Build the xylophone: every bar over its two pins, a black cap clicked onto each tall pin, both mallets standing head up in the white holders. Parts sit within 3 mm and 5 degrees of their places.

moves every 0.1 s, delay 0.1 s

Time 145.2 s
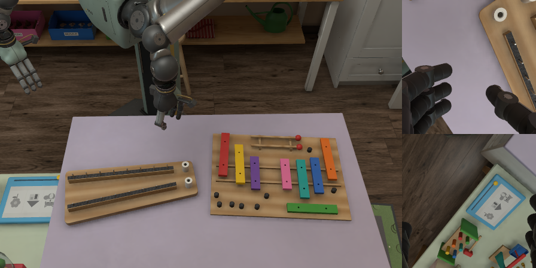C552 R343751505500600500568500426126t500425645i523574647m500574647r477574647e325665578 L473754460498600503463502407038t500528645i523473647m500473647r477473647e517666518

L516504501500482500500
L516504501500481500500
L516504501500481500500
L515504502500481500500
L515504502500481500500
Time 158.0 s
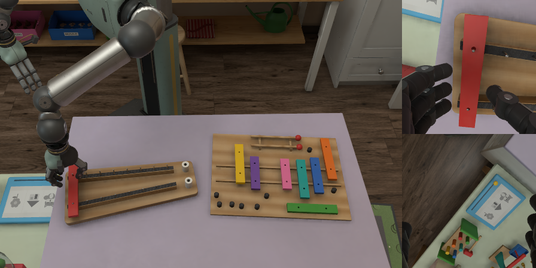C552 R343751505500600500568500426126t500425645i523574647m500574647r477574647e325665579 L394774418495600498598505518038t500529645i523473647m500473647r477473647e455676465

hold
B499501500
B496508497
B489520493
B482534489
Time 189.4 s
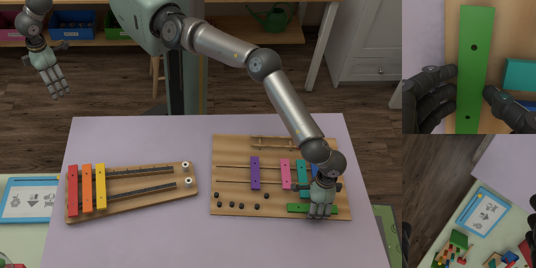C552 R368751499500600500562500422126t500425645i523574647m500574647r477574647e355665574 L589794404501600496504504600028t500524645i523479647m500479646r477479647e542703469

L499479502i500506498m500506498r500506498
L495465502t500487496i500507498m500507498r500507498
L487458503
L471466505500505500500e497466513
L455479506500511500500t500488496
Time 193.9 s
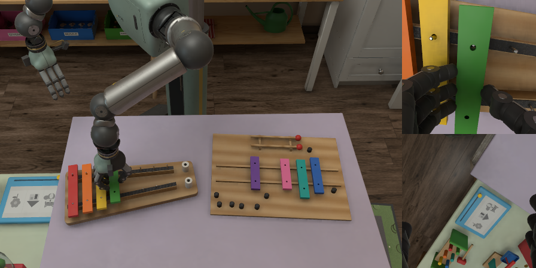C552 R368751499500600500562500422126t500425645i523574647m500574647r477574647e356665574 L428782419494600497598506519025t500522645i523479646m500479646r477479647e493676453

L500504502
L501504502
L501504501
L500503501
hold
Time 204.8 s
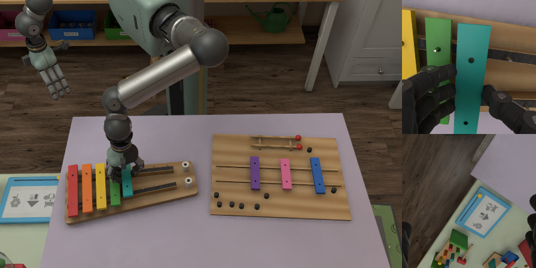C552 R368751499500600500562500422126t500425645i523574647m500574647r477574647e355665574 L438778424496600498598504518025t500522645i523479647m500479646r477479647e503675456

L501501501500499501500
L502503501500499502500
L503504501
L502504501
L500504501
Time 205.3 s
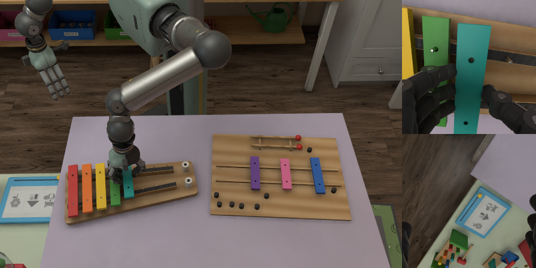C552 R368751499500600500562500422126t500425645i523574647m500574647r477574647e355665574 L439780424494600498598506519025t500522645i523479647m500479646r477479647e505677455

L499504501
L500504501
L501504502
L501505502
L500505501
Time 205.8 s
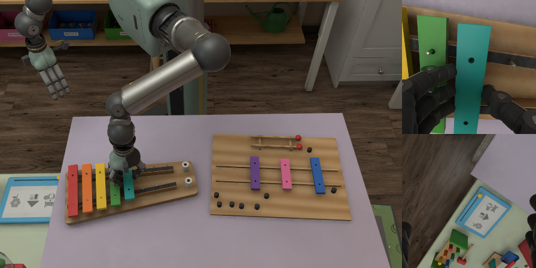C552 R368751499500600500562500422126t500425645i523574647m500574647r477574647e355665574 L439783424494600498598506519025t500522645i523479647m500479646r477479647e504679454

L500504501
hold
hold
hold
Lt500493498i500504499m500504499r500504499
L500498501t500499500i500501500m500501500r500501500
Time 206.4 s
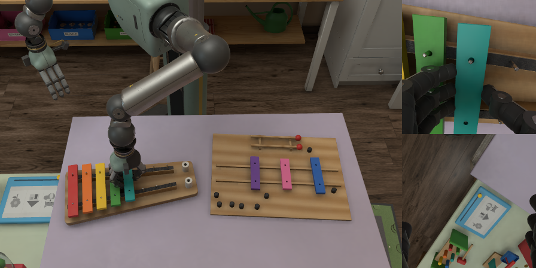C552 R368751499500600500562500422126t500425645i523574647m500574647r477574647e355665574 L438785424495600498598506519026t500522645i523479647m500479646r477479647e504679454

Lt500501500i500499500m500499500r500499500
hold
L500497501t500500499i500499500m500499500r500499500
L500496501t500501500i500498500m500498500r500499500
L500495502t500504500i500495500m500495500r500496500
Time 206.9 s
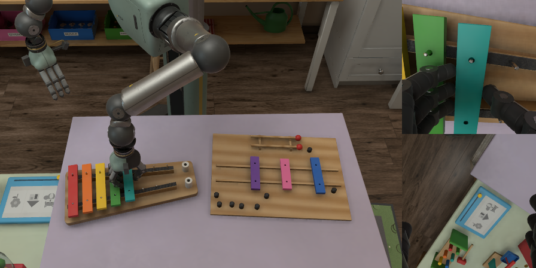C552 R368751499500600500562500422126t500425645i523574647m500574647r477574647e355665574 L438784424494600498598506519029t500524645i523477647m500477647r477477647e504679454

L501494502t500506500r500496500
L501487501t500505500i500497500m500497500
L505481501t500503500
L520481503t500501500
L538487504500501500500
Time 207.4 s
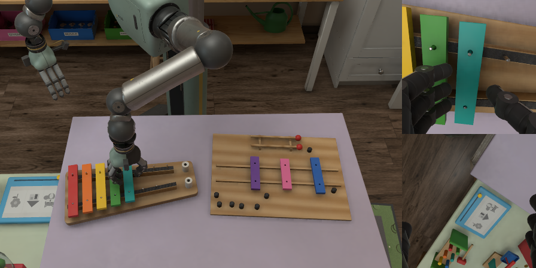C552 R368751499500600500562500422126t500425645i523574647m500574647r477574647e355665574 L444777424494600498598506518038t500529645i523473647m500473647r477473647e509677457

L550493504500502500500
L555498505500503499500e542511518
L555500506500503499500e538504523
L555500506500502499500e533496528
L556500506500502499500
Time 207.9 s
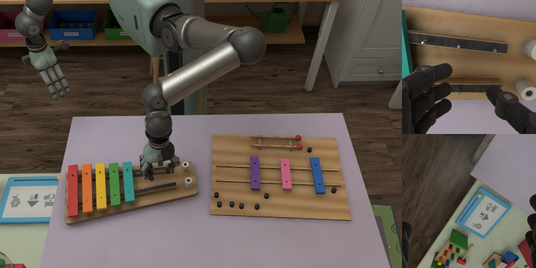C552 R368751499500600500562500422126t500425645i523574647m500574647r477574647e355665574 L474776426494600499599506514038t500529645i523473647m500473647r477473647e532681469

L557500506500502499500
L556500505500502499500
L556500505500502499500
L556500505500503499500
L555500505
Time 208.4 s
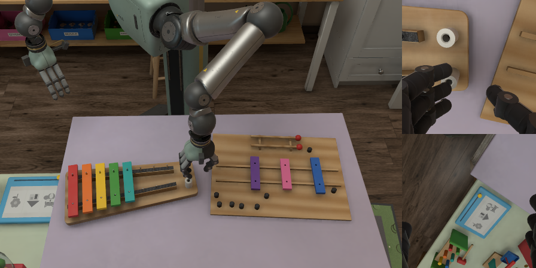C552 R368751499500600500562500422126t500425645i523574647m500574647r477574647e355665574 L501777428495600499599505510038t500529645i523473647m500473647r477473647e542674487

L555499505500502499500
L556499505500502499500
L555500504500502499500
L556500505500502499500
L556500505500503500500
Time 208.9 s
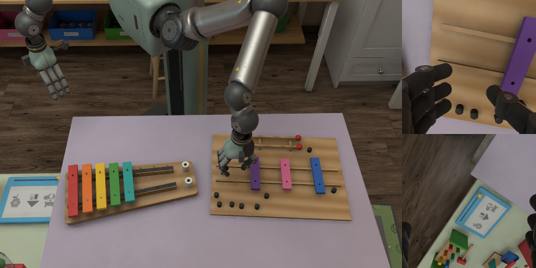C552 R368751499500600500562500422126t500425645i523574647m500574647r477574647e355665574 L535777431496600500600504505038t500529645i523473647m500473647r477473647e545670498

L555500505
L555500505500502499500
L556500505500502499500
L555500505500502499500
L555500504500503499500
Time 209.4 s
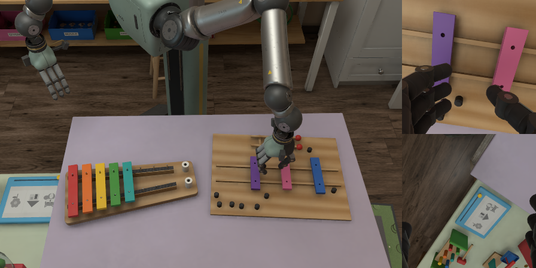C552 R368751499500600500562500422126t500425645i523574647m500574647r477574647e355665574 L565778433496600500600504501038t500529645i523473647m500473647r477473647e546670500

L555500505
L554500505499502499500
L552501505499502499500
L547503504500502499500
L534506503
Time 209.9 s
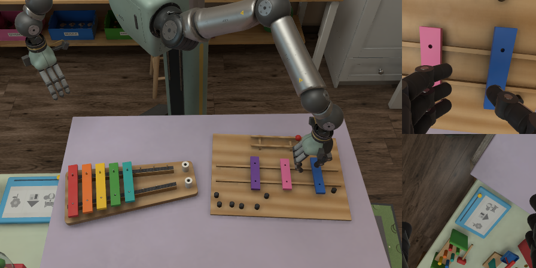C552 R368751499500600500562500422126t500425645i523574647m500574647r477574647e355665574 L591779435497600500600503497038t500529645i523473647m500473647r477473647e548676494

L520509502
L508506502
hold
L500498502
hold
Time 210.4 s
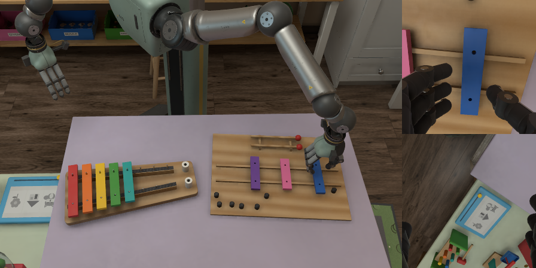C552 R368751499500600500562500422126t500425645i523574647m500574647r477574647e355665574 L596782435498600501600503497038t500529645i523473647m500473647r477473647e549680492

L501501501t500498500i500502500m500502500r500502500
L501509500499500500500t500497500m500501500
L501517499498499501500t500493498i500504499m500503499r500504499
L501520500t500499500i500501500m500501500r500501500
L501519500
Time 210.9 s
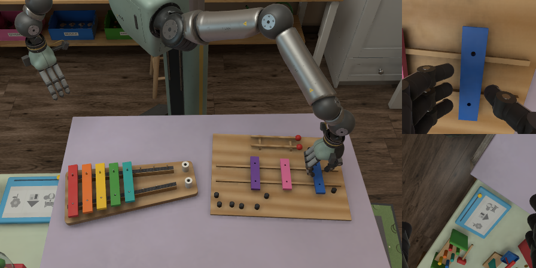C552 R368751499500600500562500422126t500425645i523574647m500574647r477574647e355665574 L596789435496600499600503498032t500525645i523475646m500475646r477476647e551684492

L500514501
L500510501
hold
L500501501
hold
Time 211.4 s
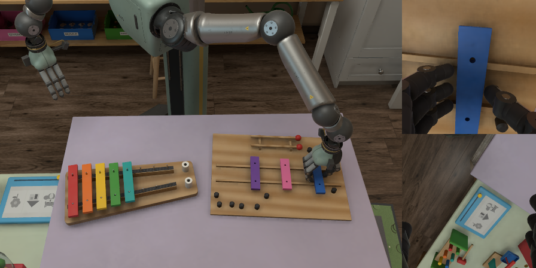C552 R368751499500600500562500422126t500425645i523574647m500574647r477574647e355665574 L596793435497600499600503498034t500526645i523475647m500475646r477475647e552687491

hold
Lt500498500i500502500m500501500r500502500
Lt500495500i500505500m500505500r500505500
Lr500505500
Lt500495500i500505500m500505500r500505500
Lt500499500i500502500m500505500r500501500
Lt500496498i500502499m500501499r500502499
Lt500491497i500504499m500503499r500504499
Lt500486495i500506498m500505498r500507498
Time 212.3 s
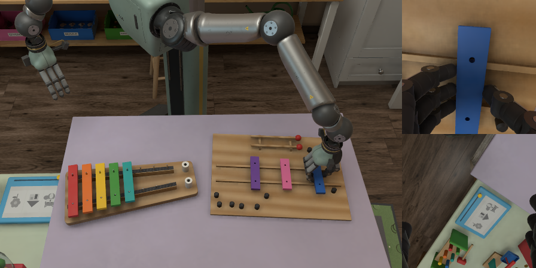C552 R368751499500600500562500422126t500425645i523574647m500574647r477574647e355665574 L596793435497600499600503498027t500524645i523478647m500479647r477479647e552687491

L500497501t500486495i500507498m500506498r500507498
L500490501r500508498
L499480502m500507498
L493467502
L485460501
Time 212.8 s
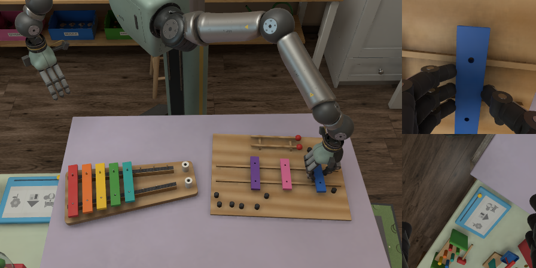C552 R368751499500600500562500422126t500425645i523574647m500574647r477574647e355665574 L595785435497600499600503498025t500522645i523479647m500479646r477479647e550681493

L469469500500499500500
L454483498500498500500
L447493498500498500500
L446497498500498501500
L446499498500497501500
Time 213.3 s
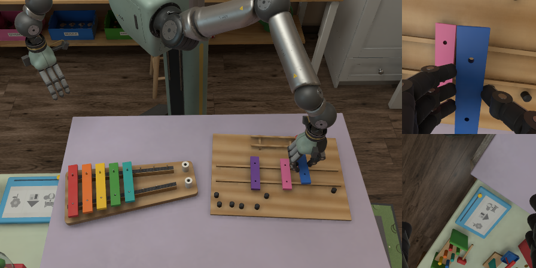C552 R368751499500600500562500422126t500425645i523574647m500574647r477574647e355665574 L572776433497600499600503501025t500522645i523479647m500479646r477479647e547671500

L445499498
L445498498500498501500
L446498498500498501500
L445498498500498501500
L446499498500498501500
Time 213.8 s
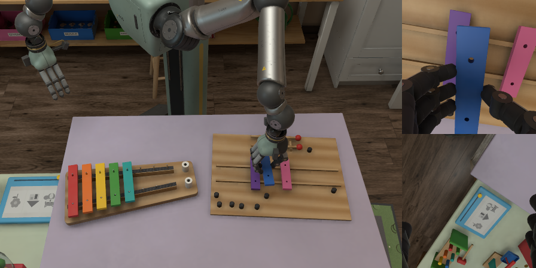C552 R368751499500600500562500422126t500425645i523574647m500574647r477574647e355665574 L545776431497600498600503505025t500522645i523479647m500479646r477479647e546669501

L447499499500498500500
L447498499500498500500
L445498498500497501500
L445498498
L446499498500498501500
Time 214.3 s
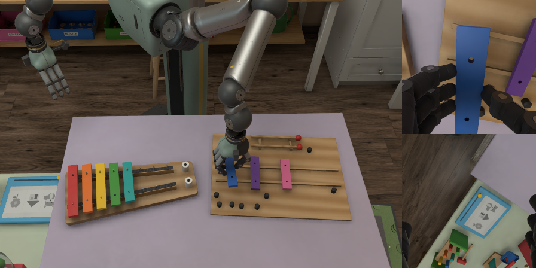C552 R368751499500600500562500422126t500425645i523574647m500574647r477574647e355665574 L515775430497600498599504509025t500522645i523479647m500479646r477479647e544671493

L445499498500498500500
L445498498500498500500
L446498499500498501500
L447498498500498501500e481512467
L446498498500498501500e476513464
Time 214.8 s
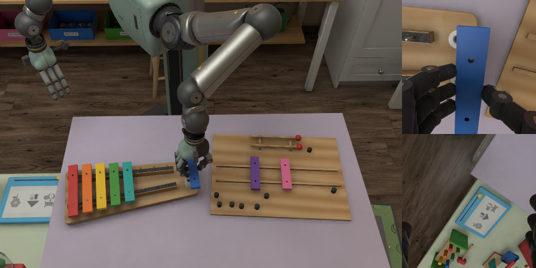C552 R368751499500600500562500422126t500425645i523574647m500574647r477574647e355665574 L482775427496600498599504514025t500522645i523479647m500479646r477479647e537677477

L446499498500498500500e473514464
L446499498500498501500e469512466
L449499498500498501500e466504472
L455499498499498501500
L467504500
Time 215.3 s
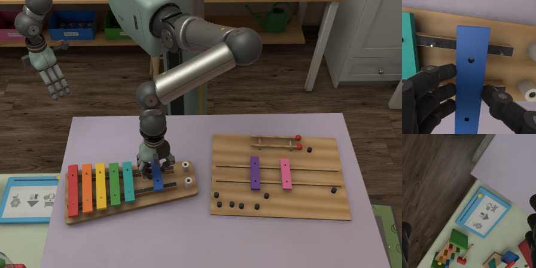C552 R368751499500600500562500422126t500425645i523574647m500574647r477574647e355665574 L457775426496600498598504517025t500522645i523479647m500479646r477479647e520680461

L479507501
L491505501
hold
hold
hold
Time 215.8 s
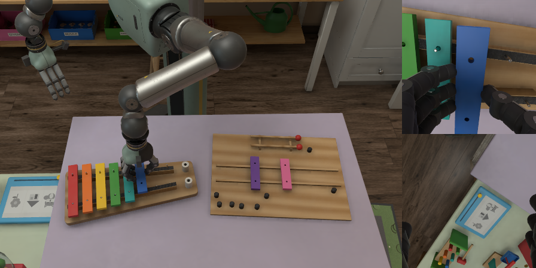C552 R368751499500600500562500422126t500425645i523574647m500574647r477574647e355665574 L449778425496600498598505518025t500522645i523479647m500479646r477479647e515680458

hold
L501501501
L502503501
L502504501500500501500
L501504501
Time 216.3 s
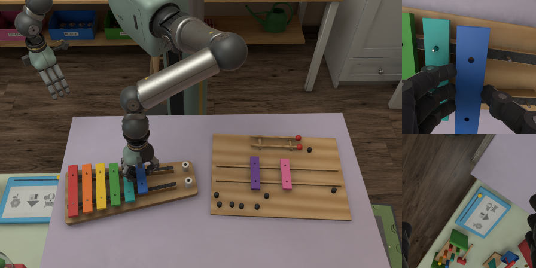C552 R368751499500600500562500422126t500425645i523574647m500574647r477574647e355665574 L449779425495600498598505518025t500522645i523479647m500479646r477479647e516681458

L500505501
L500505501
L500504501
L501504502
L501505502
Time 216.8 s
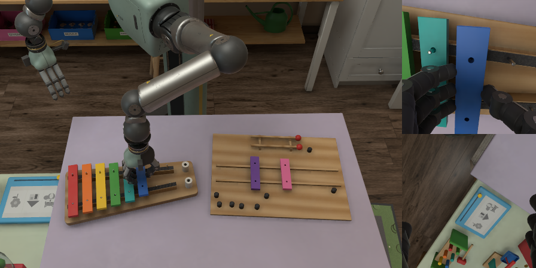C552 R368751499500600500562500422126t500425645i523574647m500574647r477574647e355665574 L449782425495600498598506518025t500522645i523479647m500479646r477479647e516683457

L500505502
L500504501t500488496r500508497
L500503501
hold
hold
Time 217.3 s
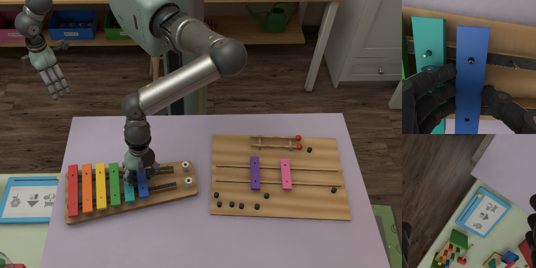C552 R368751499500600500562500422126t500425645i523574647m500574647r477574647e355665574 L449785425495600498598506518025t500522645i523479647m500479646r477480646e515684456

hold
Lt500493498i500504499m500504499r500504499
L501498501t500499500i500501500m500501500r500501500
L501497501t500501500i500499500m500499500r500499500
hold
L500497502t500500499i500499500m500499500r500499500
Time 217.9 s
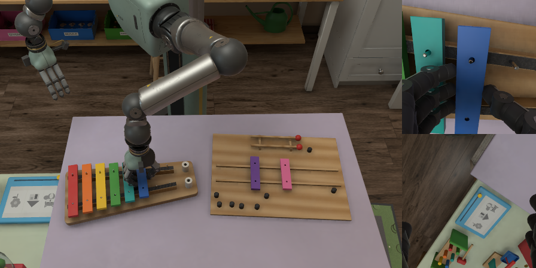C552 R368751499500600500562500422126t500425645i523574647m500574647r477574647e355665574 L449785425495600498598506518028t500524645i523477647m500478647r477478647e516684457

L500497502t500501500i500498500m500499500r500499500
L500496501t500504500i500496500m500496500r500496500
L501494501t500505500i500496500m500496500
L501487501t500504500r500496500
L504481502
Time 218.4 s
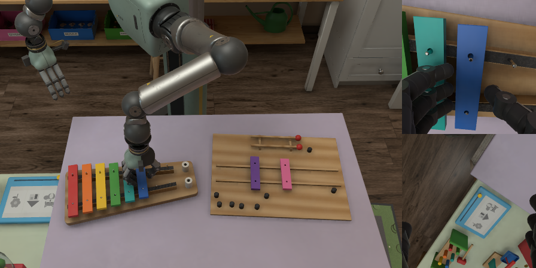C552 R368751499500600500562500422126t500425645i523574647m500574647r477574647e355665574 L450780425495600498598506518037t500528645i523473647m500474647r477474647e516683457

L519481504500502500500
L536486506500503499500e529501517
L548493507500503500500e533497524
L553498507500503500500e532492529
L555500508500504499500e529489533
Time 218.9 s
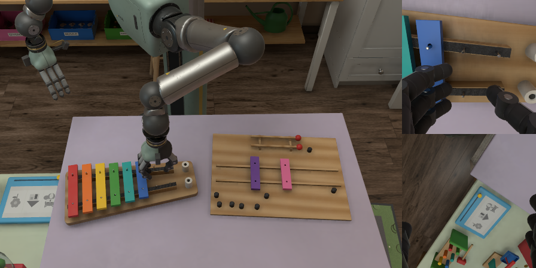C552 R368751499500600500562500422126t500425645i523574647m500574647r477574647e355665574 L469776427494600498599506513037t500529645i523473647m500473647r477473647e532681469

L554501508500504499500e523487533
L555500508500504499500
L556500508500504499500
L556501508500503499500
L555500507500503500500
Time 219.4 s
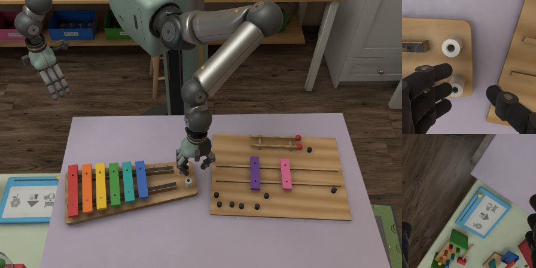C552 R368751499500600500562500422126t500425645i523574647m500574647r477574647e355665574 L499777431495600499600505506037t500529645i523473647m500473647r477473647e542673488

L554500507501504500500
L555500507500504499500
L555500507500504499500
L553500507500504499500
L552501508500503499500
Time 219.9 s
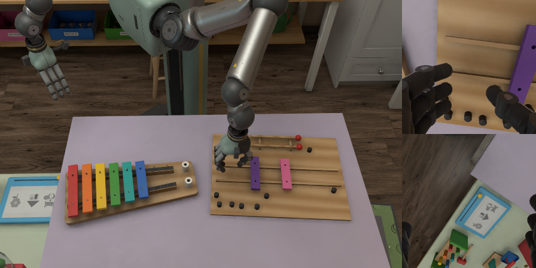C552 R368751499500600500562500422126t500425645i523574647m500574647r477574647e355665574 L531778435496600500600504498037t500529645i523473647m500473647r477473647e546669501

L546503507500503500500
L535507505
L520509503
L509506502
hold
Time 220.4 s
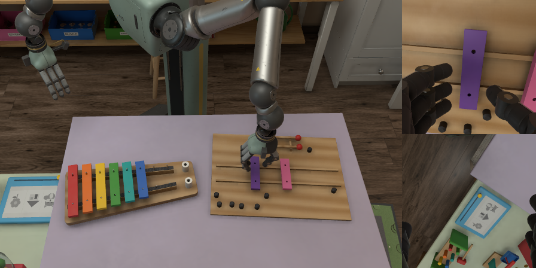C552 R368751499500600500562500422126t500425645i523574647m500574647r477574647e355665574 L544781437495600500600505496037t500529645i523473647m500473647r477473647e547670503

hold
hold
L499509501499501499500t500498500i500502500m500502500r500502500
L499518500
L499521500499501500500t500493498i500504499m500503499r500504499
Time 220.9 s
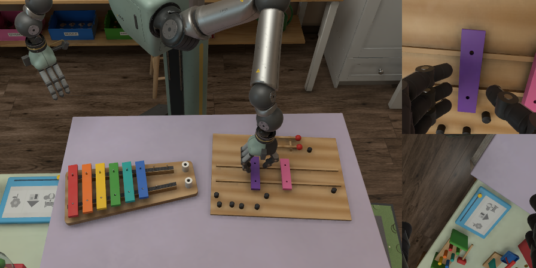C552 R368751499500600500562500422126t500425645i523574647m500574647r477574647e355665574 L544786436497600500600503495035t500527645i523474647m500475647r477474647e548672502

L499520501t500499500i500501500m500501500r500501500
L499515502499500500500
L500510502
L500505501
hold
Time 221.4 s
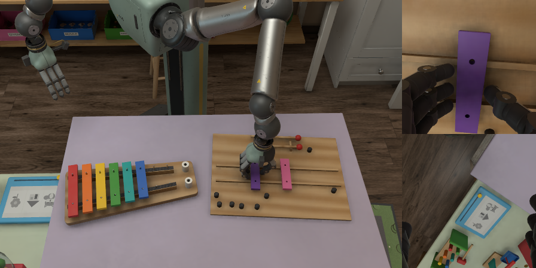C552 R368751499500600500562500422126t500425645i523574647m500574647r477574647e355665574 L544793436496600499600503494033t500526645i523475647m500475647r477475647e550676499

hold
Lt500499500i500502500m500502500r500502500
Lt500495500i500505500m500505500r500505500
Lr500505500
Li500505500m500505500r500505500
Lt500501500i500505500m500500499r500501500
Lt500497499i500502499m500502499r500502499
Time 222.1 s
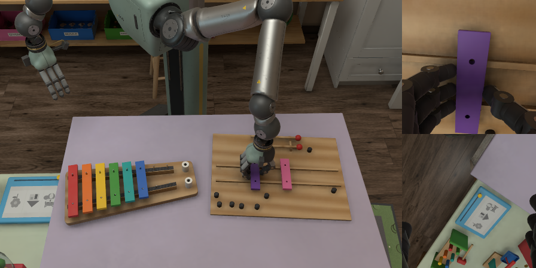C552 R368751499500600500562500422126t500425645i523574647m500574647r477574647e355665574 L544793436496600499600504494028t500525645i523479647m500479647r477479647e550676499

Lt500491498i500503499m500504499r500504499
Lt500486495i500505498m500506498r500506498
L500498501t500486495m500507498r500507498
L500491501i500507498
L499481501r500508498
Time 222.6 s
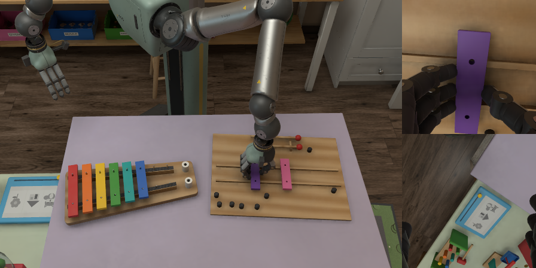C552 R368751499500600500562500422126t500425645i523574647m500574647r477574647e355665574 L544792436497600499600503494025t500522645i523479647m500479646r477479647e549675500

L495469501
L489462501
L473468499500498500500
L458480497500496500500
L451490495500496500500
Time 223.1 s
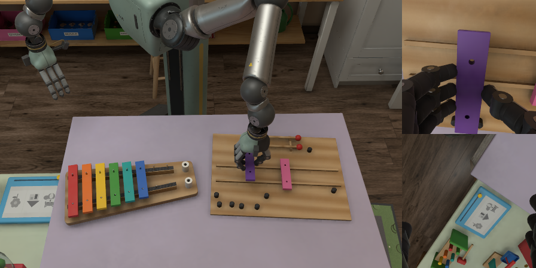C552 R368751500500600500562500422126t500425645i523574647m500574647r477574647e355665574 L532777435497600498600503497025t500522645i523479647m500479646r477480647e546668503

L449496495501496500500
L447499496501495501500
L447499496500495501500
L447498496500495500500
L448497496500496500500
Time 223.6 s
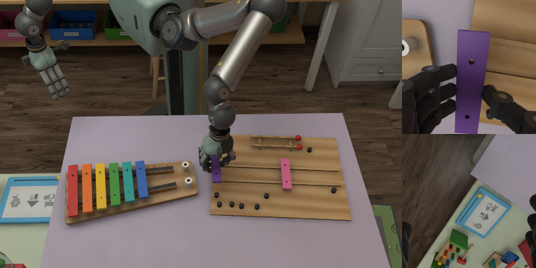C552 R368751499500600500562500422126t500425645i523574647m500574647r477574647e355665574 L501776432497600499600503507025t500522645i523479647m500479646r477480647e543671491

L447498495500496501500
L448498495500495501500
L449498496500495500500
L449498496499496500500
L451499496499496500500e475513467
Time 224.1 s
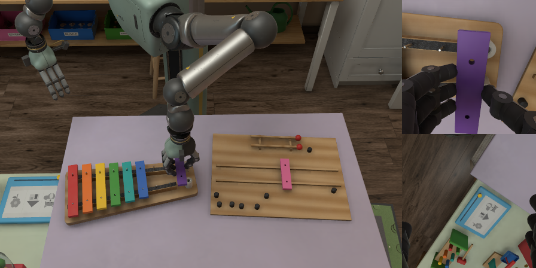C552 R368751499500600500562500422126t500425645i523574647m500574647r477574647e355665574 L475775429497600498599503515025t500522645i523479647m500479646r477480647e534679473

L456501497500496501500e473509471
L468504498e479508478
L480506499500499501500
L491505500
hold
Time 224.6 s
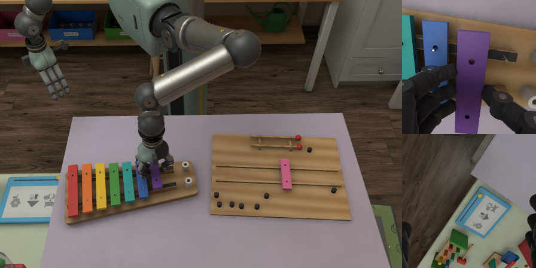C552 R368751499500600500562500422126t500425645i523574647m500574647r477574647e355665574 L460778427496600498598504519025t500522645i523479647m500479646r477480647e524682462

hold
hold
hold
L501501501499501500500
L501503501499501501500
L501504502
